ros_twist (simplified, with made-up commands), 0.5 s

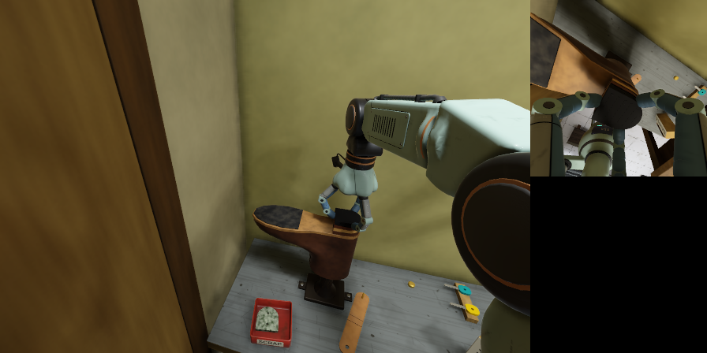R 490 -76 291, 0 1 -100, -42 -91 -1, 52, tips 0 -33 138, 30 17 137, -29 18 136. Base. Head -9 29. Camera 64 196 668, 86 -14 -49, -16 -99 0

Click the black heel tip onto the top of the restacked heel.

twist: {linear: {x: 0.000, y: 0.000, z: -0.026}, angular: {x: 0.00, y: 0.00, z: 0.00}}
gripper: {position: 0.037}
thumb: {thumb_x: 0.000, thumb_y: -0.002, thumb_z: 0.006}
index: {index_x: 0.000, index_y: 0.000, index_z: 0.000}
middle: {middle_x: -0.001, middle_y: -0.002, middle_z: -0.002}
cmd_vel: {linear: {x: 0.000, y: 0.000}, angular: {z: 0.000}}
head: {pan: 0.00, tilt: 0.00}
